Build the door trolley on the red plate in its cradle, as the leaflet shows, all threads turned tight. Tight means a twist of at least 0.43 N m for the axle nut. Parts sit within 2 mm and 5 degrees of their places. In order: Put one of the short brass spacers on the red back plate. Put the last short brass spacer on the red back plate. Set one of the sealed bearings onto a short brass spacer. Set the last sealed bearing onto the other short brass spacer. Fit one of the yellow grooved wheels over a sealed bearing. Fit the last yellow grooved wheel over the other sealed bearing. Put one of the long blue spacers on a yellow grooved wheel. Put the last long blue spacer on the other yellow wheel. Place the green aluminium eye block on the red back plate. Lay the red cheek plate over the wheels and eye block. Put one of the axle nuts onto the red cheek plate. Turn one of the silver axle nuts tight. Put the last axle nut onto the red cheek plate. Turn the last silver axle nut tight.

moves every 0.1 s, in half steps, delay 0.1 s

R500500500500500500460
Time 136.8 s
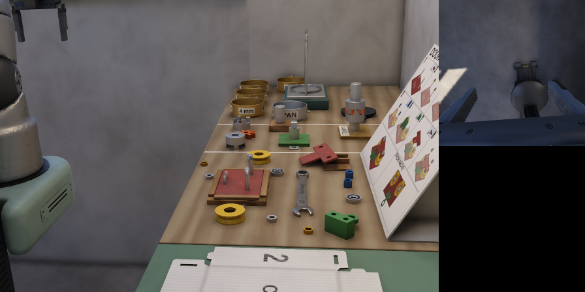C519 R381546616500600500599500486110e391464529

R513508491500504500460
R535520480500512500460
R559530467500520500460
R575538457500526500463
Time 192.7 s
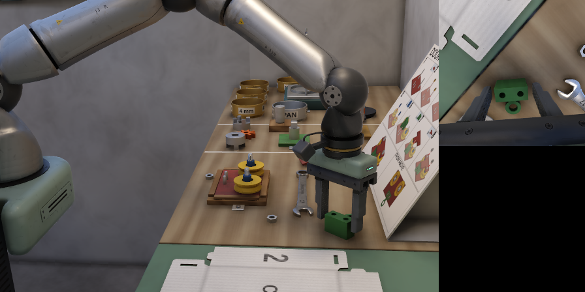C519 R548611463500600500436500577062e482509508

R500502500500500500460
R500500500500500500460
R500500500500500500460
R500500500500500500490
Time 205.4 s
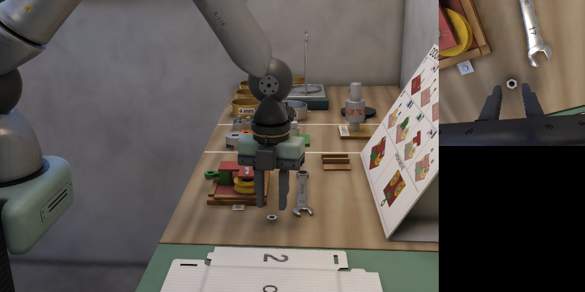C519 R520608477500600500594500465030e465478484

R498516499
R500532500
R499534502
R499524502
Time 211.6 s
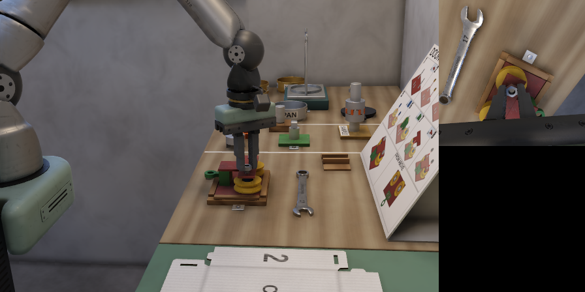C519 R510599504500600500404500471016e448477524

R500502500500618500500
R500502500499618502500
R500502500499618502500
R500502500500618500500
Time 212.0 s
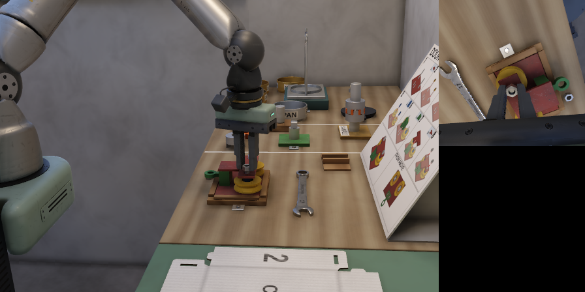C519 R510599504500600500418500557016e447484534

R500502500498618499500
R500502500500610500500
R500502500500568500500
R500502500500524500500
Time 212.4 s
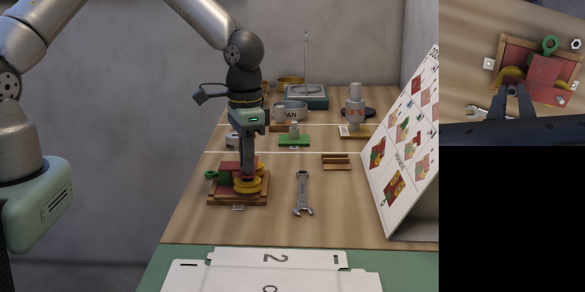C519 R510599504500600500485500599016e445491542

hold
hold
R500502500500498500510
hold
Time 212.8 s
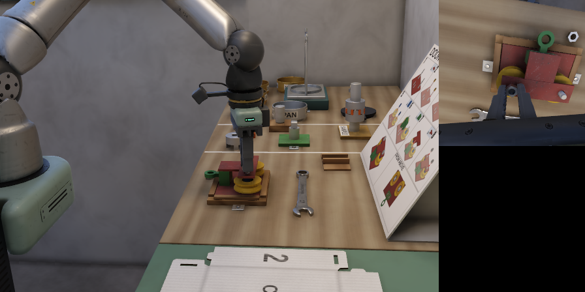C519 R510599504500600500490500600018e445492543

R500500500
hold
R500500500500474500500
R500500500500426500500
R500498500500394500500e504472470
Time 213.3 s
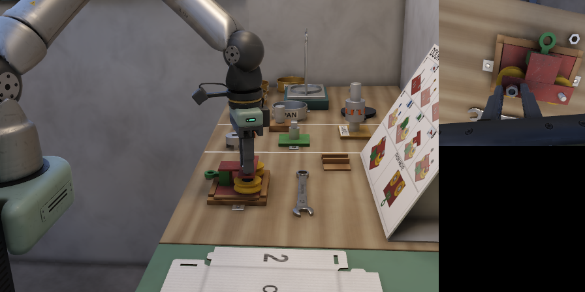C519 R510599504500600500482500598026e445491543

R500500500500384500500
R499500502500382500500
R500498500500382500500
R500500500500382500500
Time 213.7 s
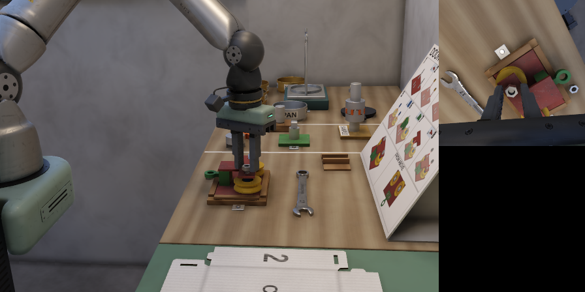C519 R510599504500600500414500552026e446484535

R500500500500382500500
R500498500500382500500
R500500500500382500500
R500500500500382500500
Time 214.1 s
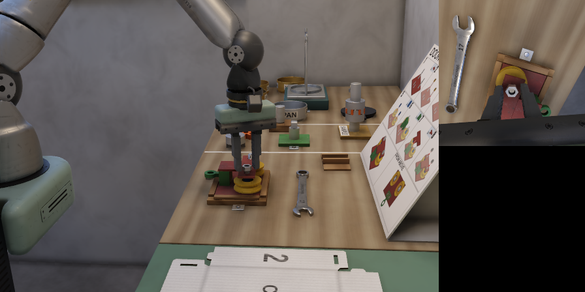C519 R510599504500600500406500465026e448478525

R500500500500384500500
R500500500499384502500
R500500500499382502500
R500498500500382500500
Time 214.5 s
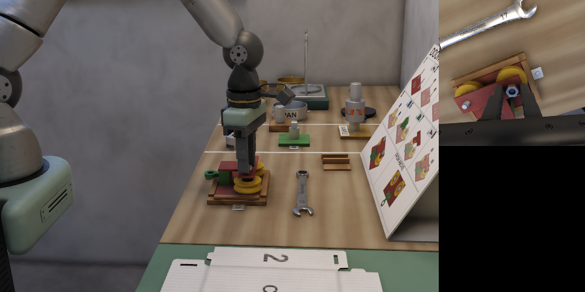C519 R510599504500600500469500405026e450474515

R498500499500384500500
R500500500500382500500
R500500500500382500500
R500500500500382500500
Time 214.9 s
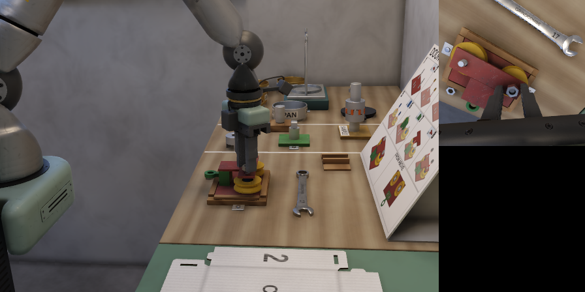C519 R510599504500600500555500417026e452471505

R500500500500384500500
R501500498500384500500
R500500500499382502500e507498468
R500500500499382502500
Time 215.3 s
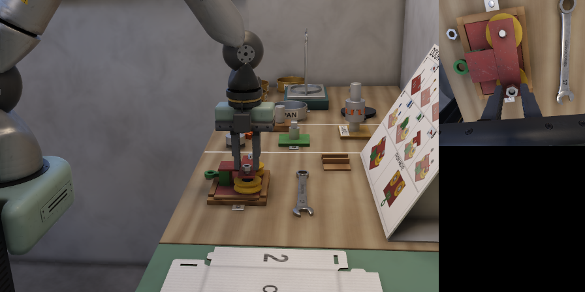C519 R510599504500600500600500491026e454470496

R500500500500382500500
R501500498502384501500
R500500500500384500500
R500500500500382500500
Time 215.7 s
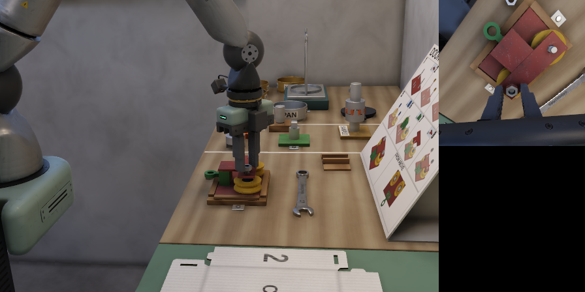C519 R510599504500600500569500572026e456470488

R497500501500382500500
R500500500500410500474
R500500500500458500500
hold
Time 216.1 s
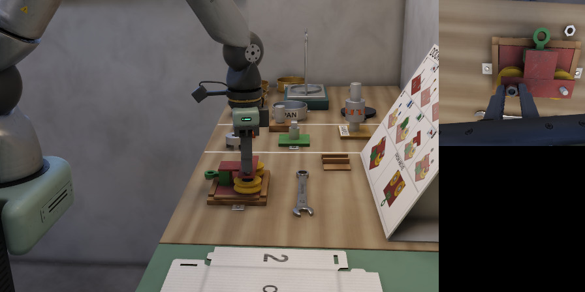C519 R510599504500600500494500600017e457471481

hold
R500500500502528501500
R500500500500574500500
R500500500500606500500
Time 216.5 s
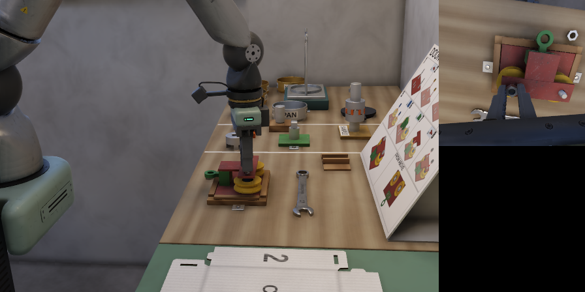C519 R510599504500600500498500600016e457471481

R500500500500616500500
R500500500500618500500
R500500500500618500500
R500500500500618500500
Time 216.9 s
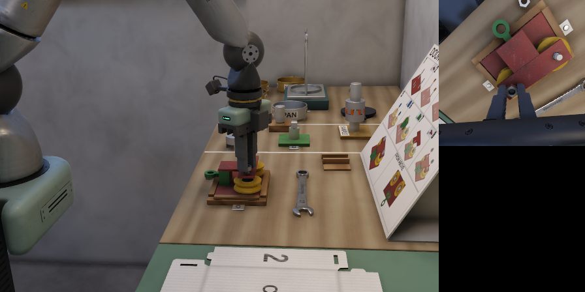C519 R510599504500600500574500568016e456470489

R500500500500618500500e490500546
R500500500500616500500
R500500500500616500500
R500500500500618500500
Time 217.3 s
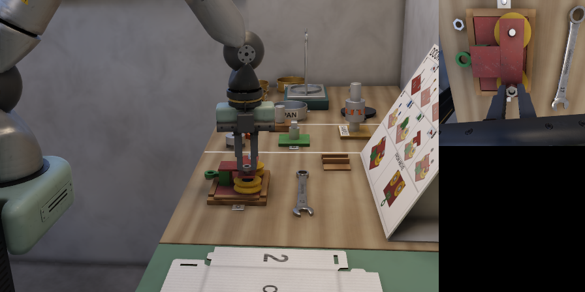C519 R510599504500600500599500484016e454470498

R500500500500618500500
R500500500500616500500
R500500500500616500500
R500500500500618500500
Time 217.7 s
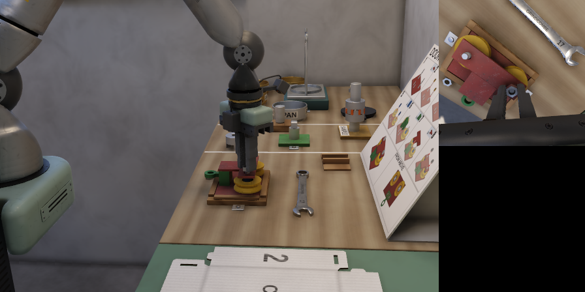C519 R510599504500600500550500413016e452471507

R500500500500618500500
R500500500500618500500
R500500500500618500500
R500500500500618500500
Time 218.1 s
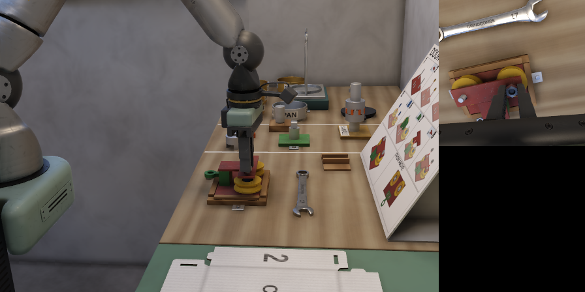C519 R510599504500600500463500407016e450474516

R500500500500616500500
R500500500500616500500
R500500500500618500500
R500500500500618500500
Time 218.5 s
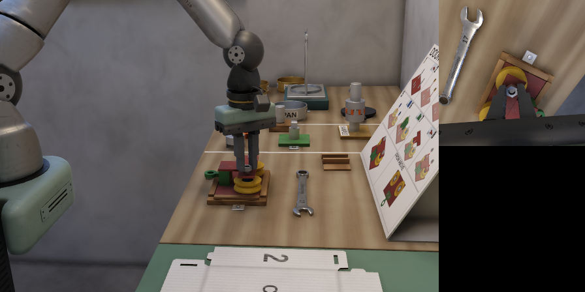C519 R510599504500600500404500471016e448478525

R500500500500618500500e490534551
R500500500500616500500
R500500500500616500500
R500500500500618500500
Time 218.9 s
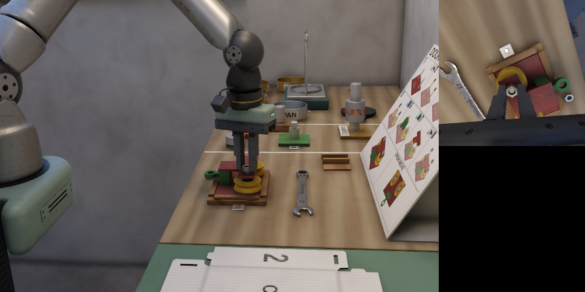C519 R510599504500600500417500556016e446485536

R500500500500618500500
R500500500500592500500
R500500500500544500500
hold
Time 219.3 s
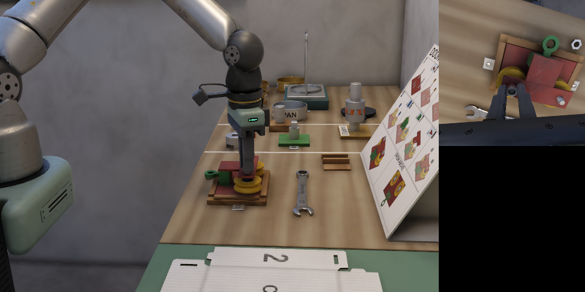C519 R510599504500600500485500599016e445492543

hold
R500500500500500500510
hold
hold
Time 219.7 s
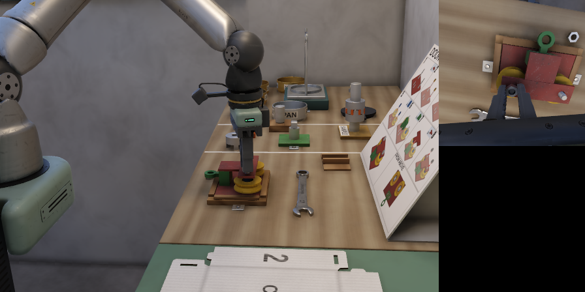C519 R510599504500600500490500600026e445492544

hold
R500500500500490500500
R500500500500450500500
R500500500500406500500
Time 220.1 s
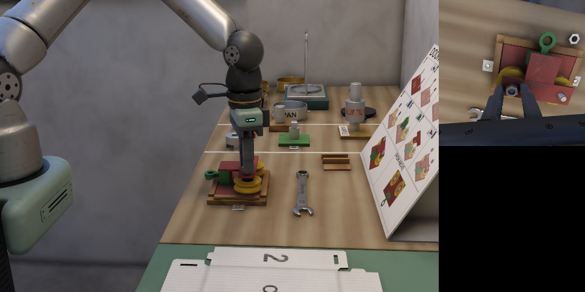C519 R510599504500600500482500598026e445492543

R500498500500386500500e505470467
R500498500500382500500
R500500500500382500500
R499500497500382500500
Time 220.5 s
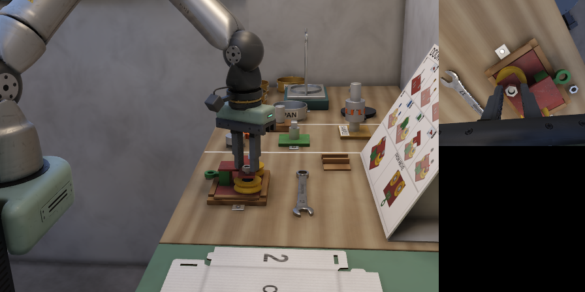C519 R510599504500600500414500551026e446485536

R500500500500382500500
R500500500500382500500
R500500500500384500500
R500498500500384500500
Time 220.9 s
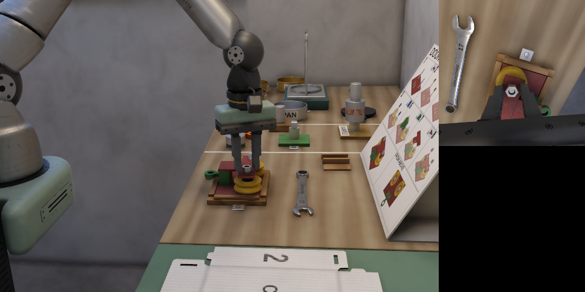C519 R510599504500600500407500464026e448479526

R500498500500382500500
R500500500500382500500
R500500500500382500500
R500500500499382502500
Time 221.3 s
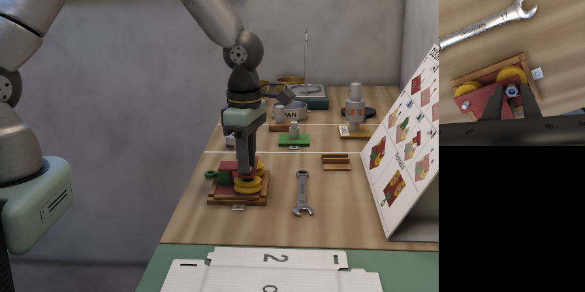C519 R510599504500600500469500405026e450474516

R500500500500384500500
R500500500500384500500
R498500499500382500500
R500500500500382500500
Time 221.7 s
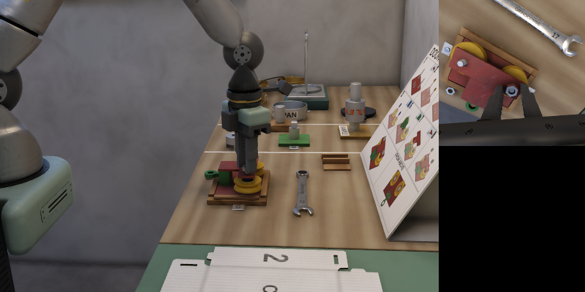C519 R510599504500600500555500417026e452471507

R500500500500384500500
R500500500500384500500
R500500500500382500500
R500500500500382500500
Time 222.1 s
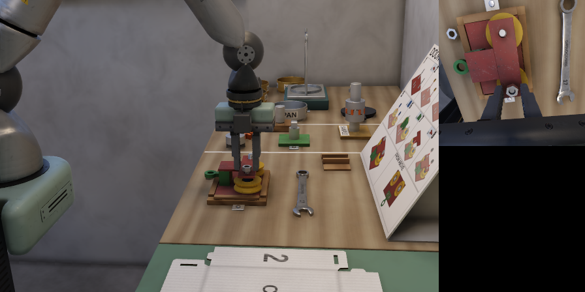C519 R510599504500600500600500491026e454470498

R500500500500384500500
R500500500500384500500e508500471
R500500500500382500500
R500500500500382500500
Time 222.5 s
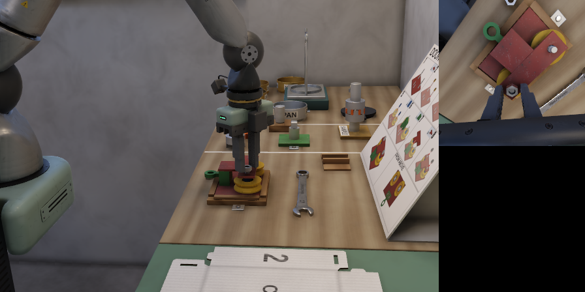C519 R510599504500600500569500572026e455470490

R501500498500384500500
R500500500500392500474
R499500502500432500500
R500500500500476500500
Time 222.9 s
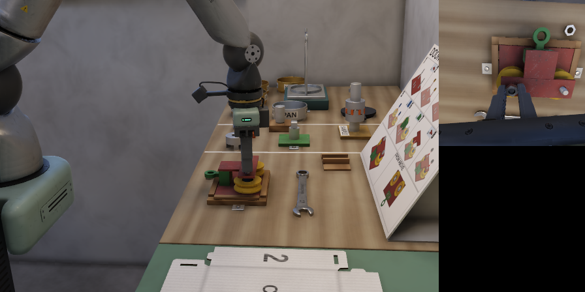C519 R510599504500600500494500600016e457471482

hold
R500500500500510500500
R500500500500552500500
R500500500500594500500
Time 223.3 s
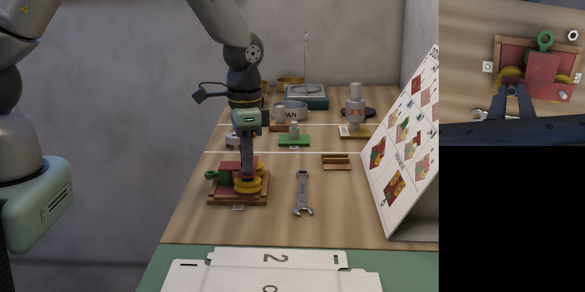C519 R510599504500600500497500600016e457471481

R500500500500614500500
R500500500500618500500
R500500500500618500500
R500500500500618500500
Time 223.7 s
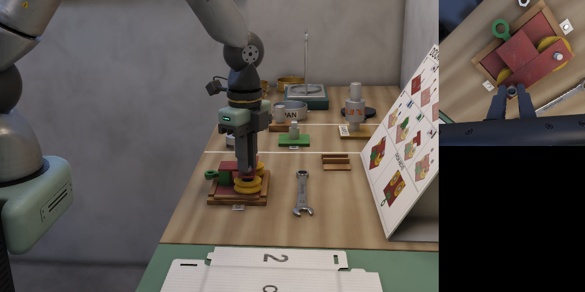C519 R510599504500600500574500567016e456470488

R500500500500616500500
R500500500500616500500
R500500500500618500500
R500500500500618500500
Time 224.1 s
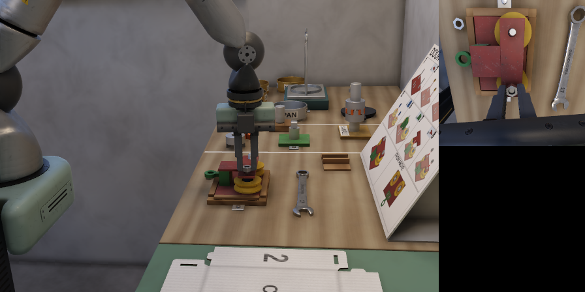C519 R510599504500600500599500485016e454470497

R500500500500618500500
R500500500500618500500
R500500500500618500500e489510548
R500500500498616499500
